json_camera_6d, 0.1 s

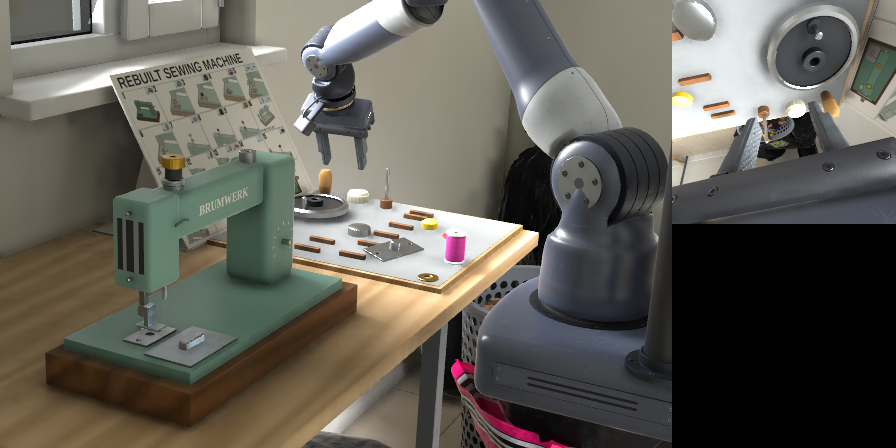R 14 -112 1866, 11 71 70, -94 -15 30, 54. Base. Camera 558, 4 -95 -29
{"arm": {"position": [0.014, -0.112, 1.866], "rotation": [-0.320, 0.693, -0.646, -0.940, -0.150, 0.305], "gripper": 0.054}, "base": [0.000, 0.000, 0.000]}

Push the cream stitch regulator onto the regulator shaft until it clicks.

{"arm": {"position": [0.024, -0.099, 1.916], "rotation": [-0.231, 0.713, -0.662, -0.969, -0.109, 0.221], "gripper": 0.054}, "base": [0.000, 0.000, 0.000]}
